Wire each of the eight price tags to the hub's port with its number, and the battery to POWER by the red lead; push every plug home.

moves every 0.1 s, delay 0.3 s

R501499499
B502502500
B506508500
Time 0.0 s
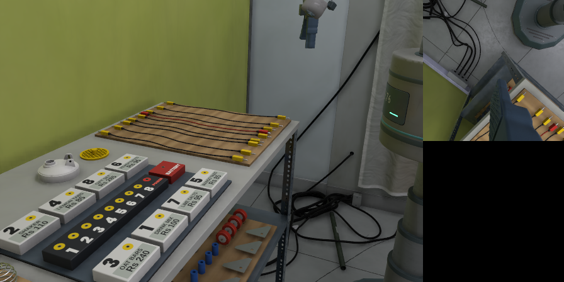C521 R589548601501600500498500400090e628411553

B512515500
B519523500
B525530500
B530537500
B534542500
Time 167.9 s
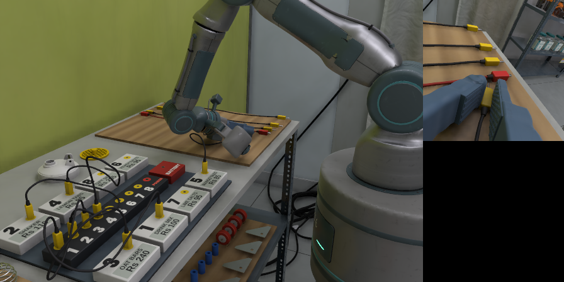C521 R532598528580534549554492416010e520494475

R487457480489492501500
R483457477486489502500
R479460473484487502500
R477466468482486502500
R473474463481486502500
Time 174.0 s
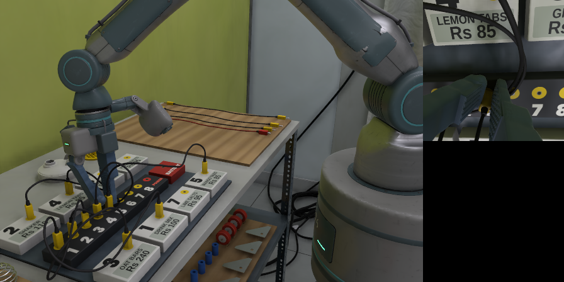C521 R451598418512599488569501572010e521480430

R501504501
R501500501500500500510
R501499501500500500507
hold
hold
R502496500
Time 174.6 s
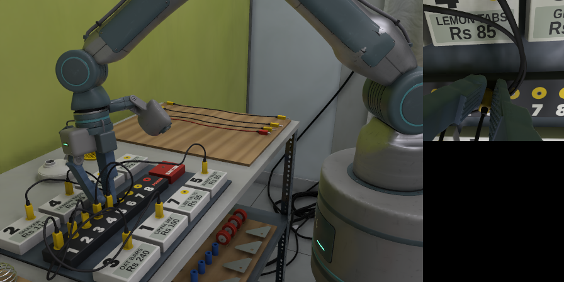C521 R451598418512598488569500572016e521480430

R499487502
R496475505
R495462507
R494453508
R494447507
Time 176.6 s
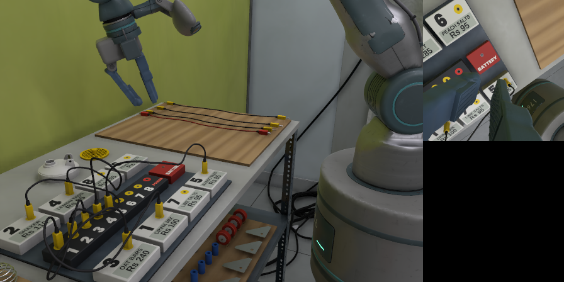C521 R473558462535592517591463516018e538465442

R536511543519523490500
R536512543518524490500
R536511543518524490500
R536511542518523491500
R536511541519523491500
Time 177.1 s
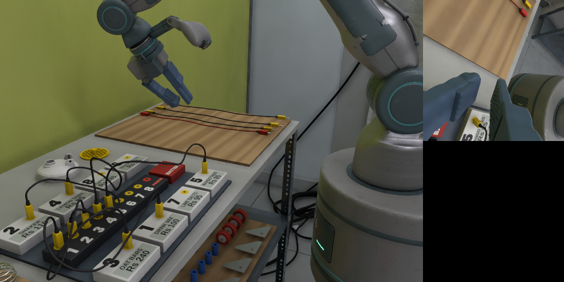C521 R492564485559577525579451463018e534470451

R535511541519523490500
R535510541518523490500
R535510540518524491500
R535510539518523491500
R534512538518522491500
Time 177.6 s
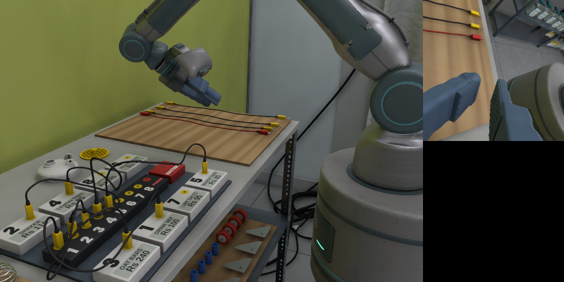C521 R510570508580557516544461419018e528480467

R534516536516520492500
R532521532514518493500
R526527520511514494500
R518530508508510496500
R510520500505505498500
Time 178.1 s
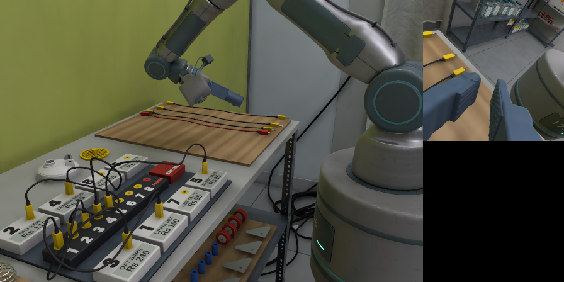C521 R528578528591542495501486401018e529494488

R504506499
hold
hold
hold
R501499499
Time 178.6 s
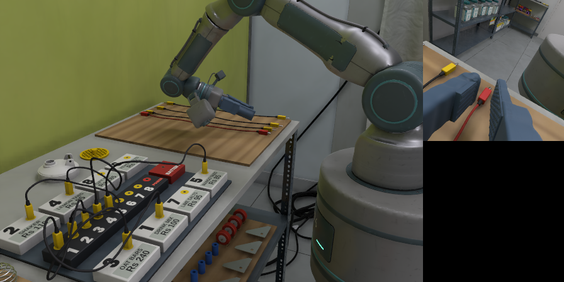C521 R534588532592537487488497401018e528501494

R501498498
R501498497
hold
hold
hold
R505502501499505501500
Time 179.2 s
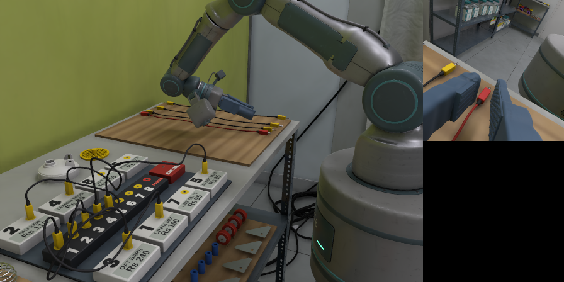C521 R534588532592537488488496401018e528500493

R509507502498510502500
R512511502498514502500
R512512499498516502500
R511512496498515502500
R510512493498513502500
R509511492499509502500
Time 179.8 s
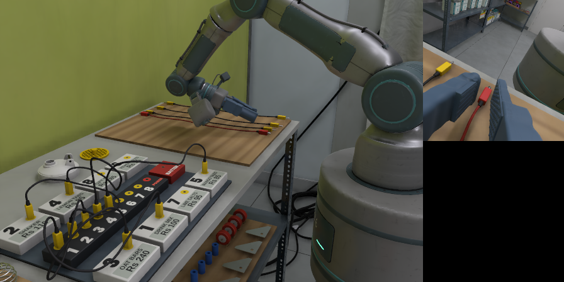C521 R538592533588539472473493404018e532505501

R509511492
R507509493500501500500
R506507495
R504503497
hold
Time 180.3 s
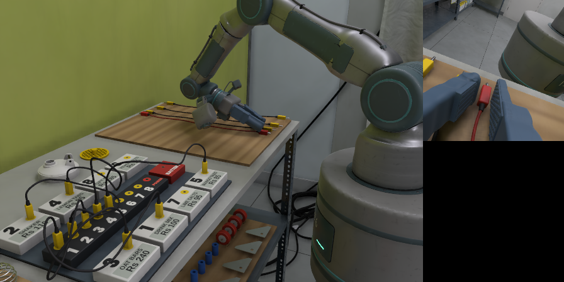C521 R543598530581540457458490410018e535507505

hold
hold
R501500499500500501483
hold
hold
hold
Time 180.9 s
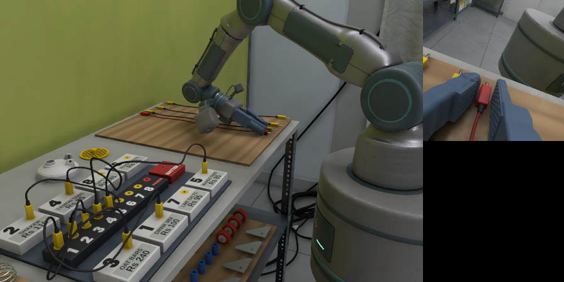C521 R543600529581540457457491410017e535507505

R500493498
R498483496501500501500
R494470492502500504500
R489462487505501507500
R485458483507502511500
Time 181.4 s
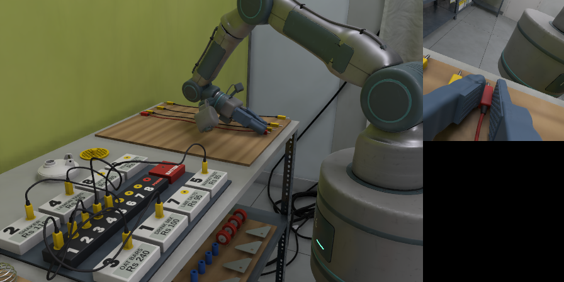C521 R543597529581541457457490410012e535505504

R481457479509503515500
R477461476511503518500
R473466472512503519500
R469474467512503520500
R465482464512503520500
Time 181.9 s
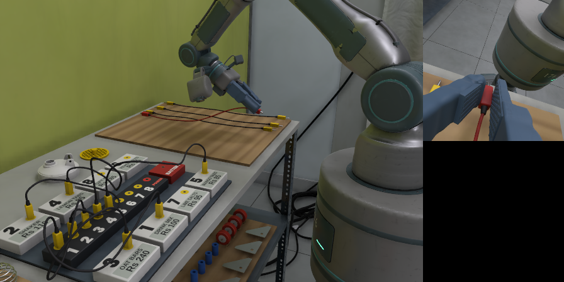C521 R534577519568564463457494410012e544480488

R463489462511504520500
R462494462511504521500
R462497462512503521500
R462498461512503521500
R462497461512503521500
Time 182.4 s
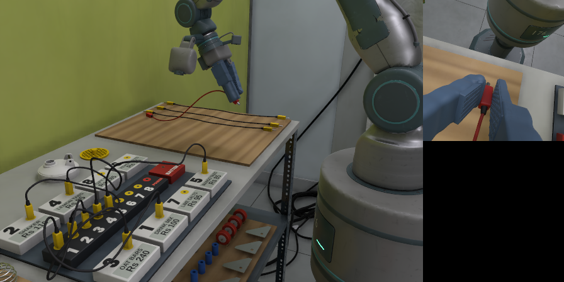C521 R515569501538590478453498412012e555461466

R462497462512503521500
R462497461512503521500
R462497461512503521500
R462499462512503521500
R463504462511503519500
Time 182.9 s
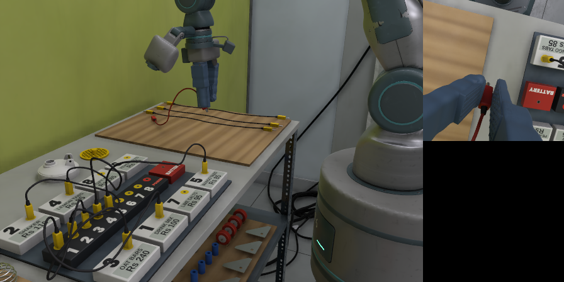C521 R494568481502600499449500414012e566452448

R466513465510502517500
R471525471508501514500
R480533479505500510500
R490534488502500505500
R498525495
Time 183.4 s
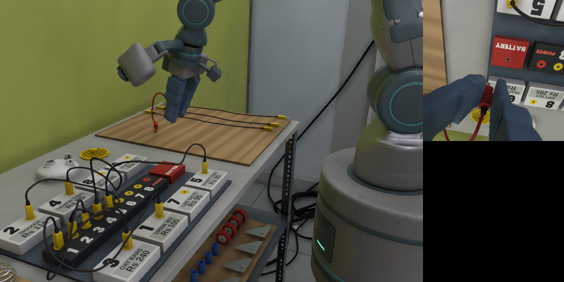C521 R474575461470593521445501416012e566451439

R501511499500500501500
hold
hold
hold
hold
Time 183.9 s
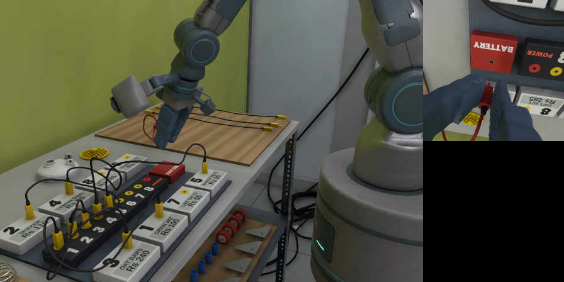C521 R473583459467592522445500416012e558454439

hold
R501500501
R501500502
hold
hold
hold
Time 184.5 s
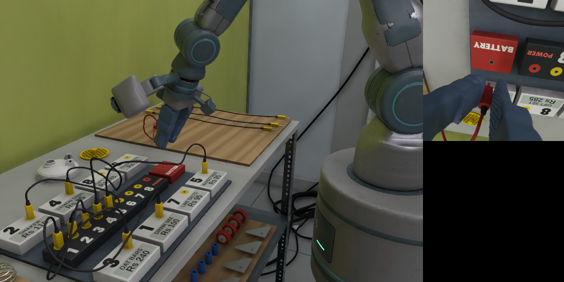C521 R473584460467592522445500416012e558454439

R502511499499500501500
R502522499498500502500
R502523499
R502516499
R502510499
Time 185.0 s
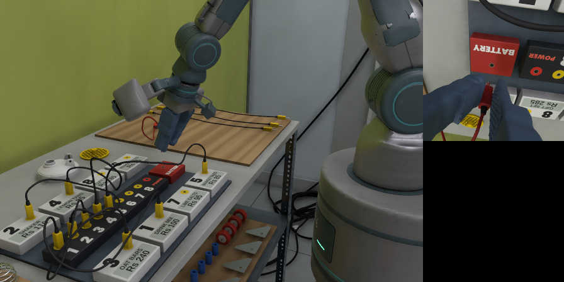C521 R473589460466592520445498416012e555456440

R502507499
R501506500
R501506500
hold
hold
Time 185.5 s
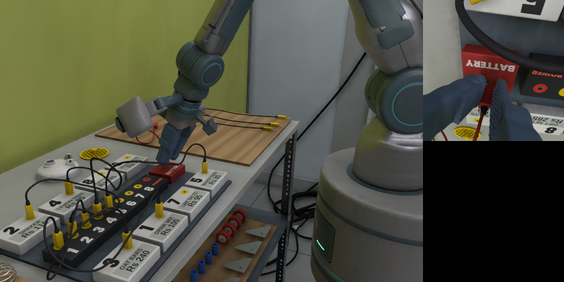C521 R473595460465592520445497416012e550458440

hold
R501504500
R501507500
R501508500
R501508500
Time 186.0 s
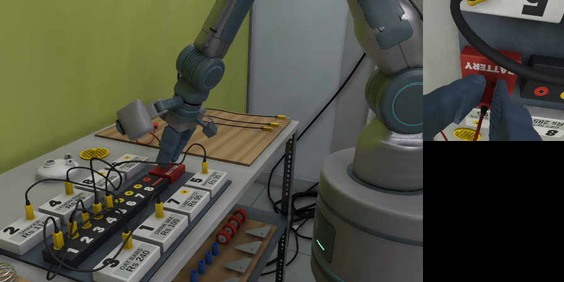C521 R473596460465591520445497416012e549459440

hold
hold
R501502500
R501499500500500500510
R501498500500500500506
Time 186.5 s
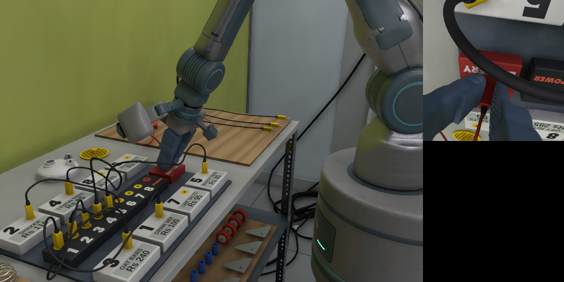C521 R473597460465591520445497416011e548459440

hold
hold
R500498501
R497497503502500500500
R494496505503500499500
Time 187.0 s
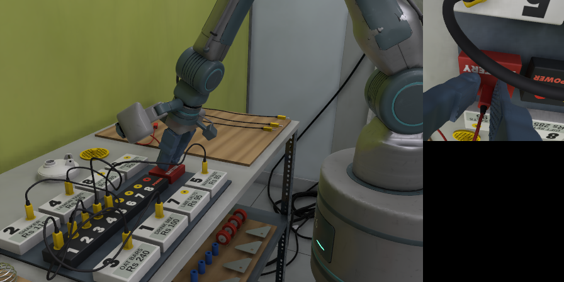C521 R473597460465591520445498416018e548459440

R495497504
hold
hold
hold
hold
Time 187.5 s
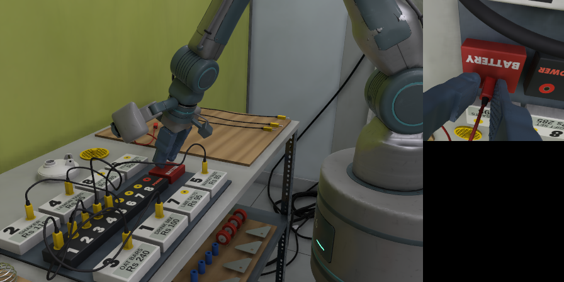C521 R471596461466591523445500416018e547460440

R501499500500500500482
hold
hold
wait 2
R502501500
R502504500
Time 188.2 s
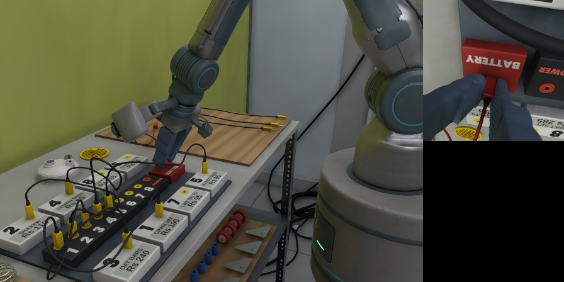C521 R471596461466591523445500416012e547460440

R502507500
R502510500
hold
hold
hold
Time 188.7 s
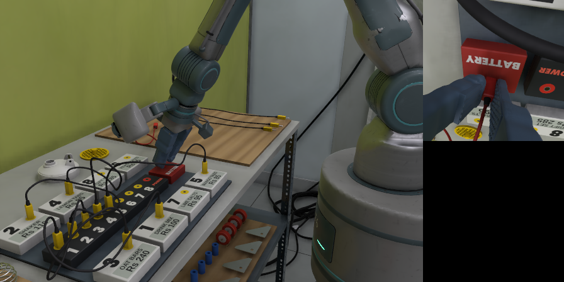C521 R471596461465591523445500416011e547460440

R501504500500500500500
R501500500500500500510
R501498500500500500506
hold
hold
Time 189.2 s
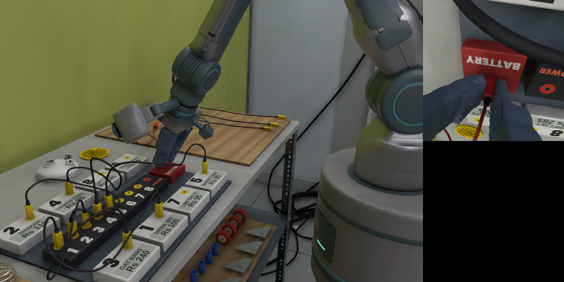C521 R471596461465590524445500416012e547460440

R502497499
R505489496
R509479493
R513466491
R515457490
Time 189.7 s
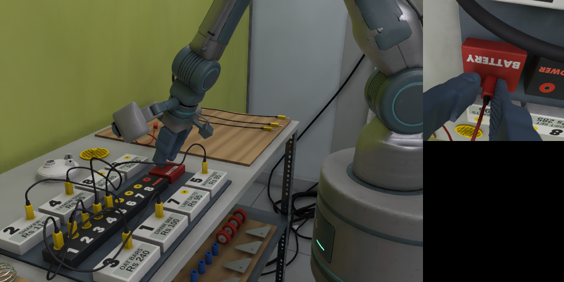C521 R471595461464590524445500416018e549458439

R516452489
R515452491
R512456497501498497500
R508463506503494494500
R502476519505490490500
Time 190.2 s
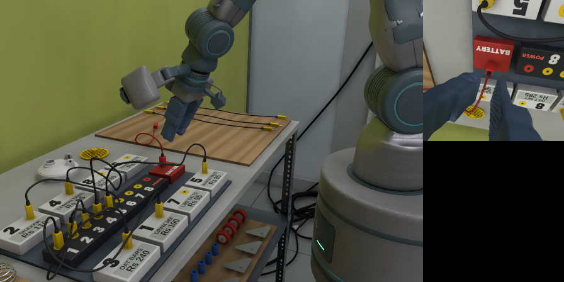C521 R479573456464590524445500416018e571450436

R496490530507487487500
R492501535509484483500
R492506536511482481500
R492507535512480480500
R493508535512480480500
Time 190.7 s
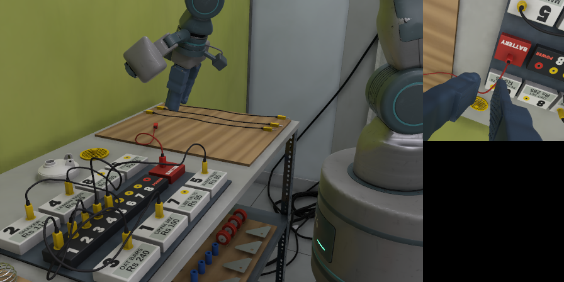C521 R479563467478594527464518408018e571450438

R492508535512480479500
R491508535512480479500
R491507535512480480500
R491507535512480480500
R491507535512480480500
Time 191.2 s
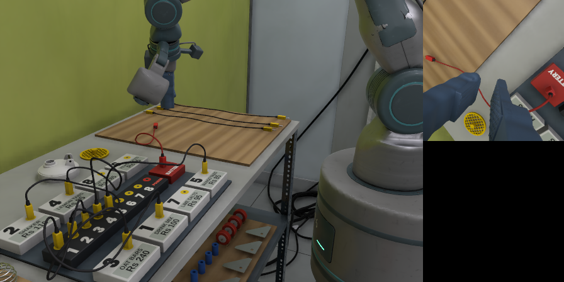C521 R474567486501590543511542410018e552457443

R490507535512480480500
R490506535512480480500
R490506535512479480500
R490507535512479479500
R489506535512480480500
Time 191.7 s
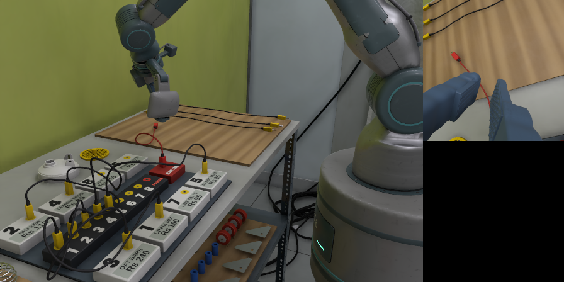C521 R468571505514576563559545433018e536468447

R489507535512480480500
R489507534512479480500
R489509533512479480500
R489510532512480480500
R491515529510481482500
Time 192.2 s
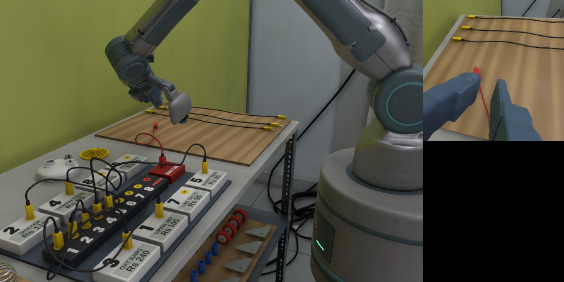C521 R462576526511554584594522473018e525478452

R493519525509484485500
R497521517507487489500
R499521509505490492500
R501512503503495495500
hold
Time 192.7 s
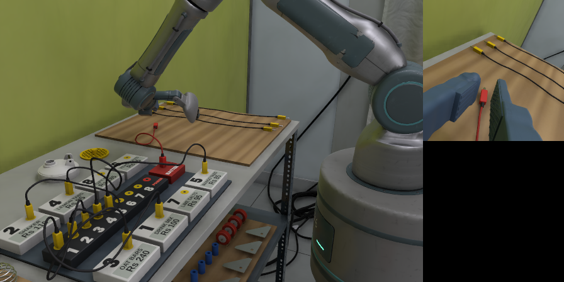C521 R457585539500539592600497501018e518489459

R501499498
hold
R501500501500500501500
R503509509501500502500
R505519516502501502500
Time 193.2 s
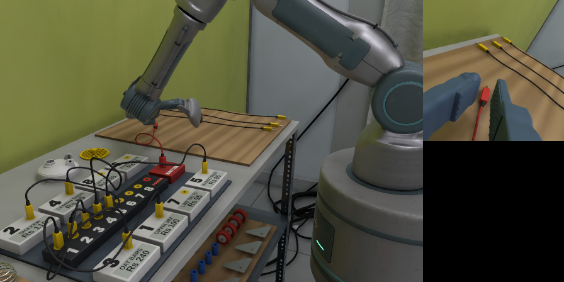C521 R457588540498536593600492505018e516491460

R504522518
R503518516501500501500
R503512512
R503508508
R502503504
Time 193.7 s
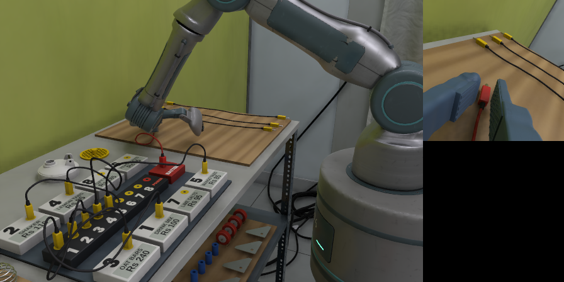C521 R458597547498535594600494505018e513498466

R501500500
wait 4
R501498498
hold
R501498498
hold
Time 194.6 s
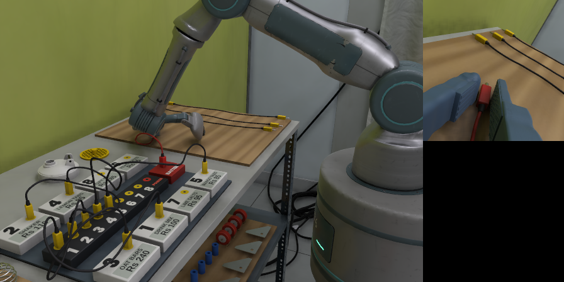C521 R459599550497534594600494505018e513501467

hold
R501499500
R501500501
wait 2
R501499500
R501498499500500501500
hold
R501499499500500500482
hold
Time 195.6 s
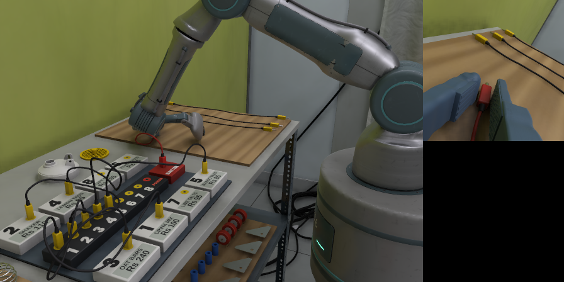C521 R459599550497534594600495505018e513501467

hold
hold
R501497499
R501488497500501501500
R502476494499502503500
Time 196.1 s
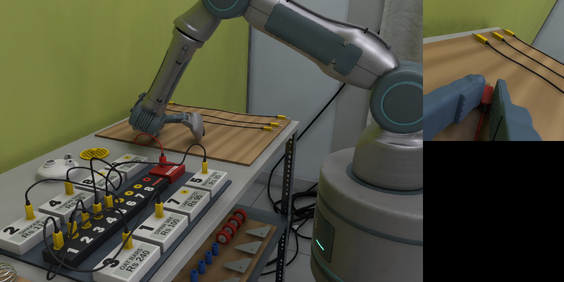C521 R459599550497534594600495505012e513501467

R503467488497506507500
R503463482495511511500
R503461477493516515500
R504461474492519517500
R505464470491521519500
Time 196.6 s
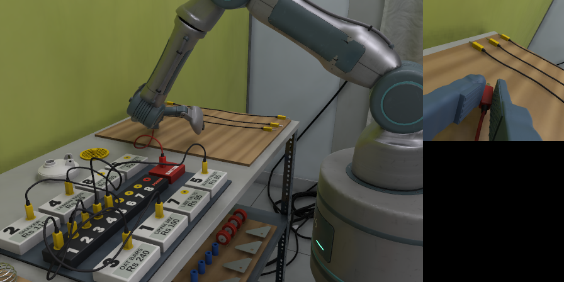C521 R460590546500537593600502499011e517491463

R505469465491522521500
R505475459491522522500
R505481456490522521500
R505488453490523521500
R505493452490523521500
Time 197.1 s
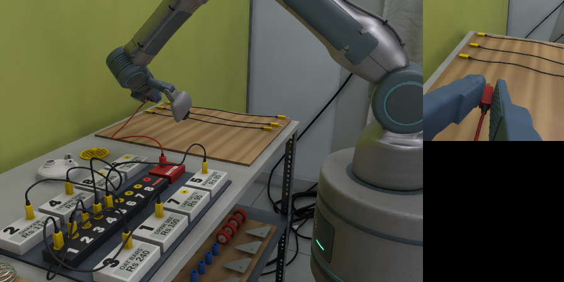C521 R462572531516554583587532462012e525479454

R505497451490523521500
R505498450490522521500
R504499450490522522500
R504499450490523522500
R504499450490523521500
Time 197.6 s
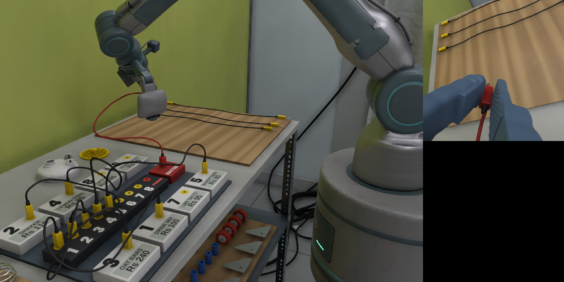C521 R464568506521574563546549426012e531471447

R503499451490522521500
R503498451489522522500
R503498451489522522500
R502499451490522522500
R502501451490522521500
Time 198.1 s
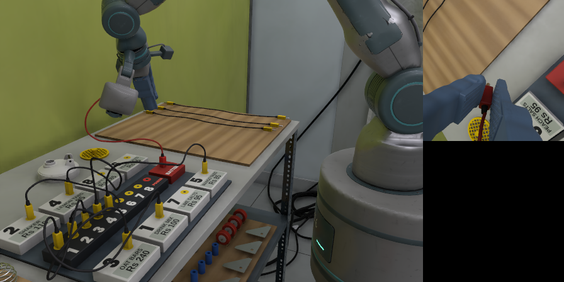C521 R465568477507591541487541410012e543462441

R502504452490521520500
R503510455491519519500
R502520462492516516500
R502528471494512512500
R501531483496508508500
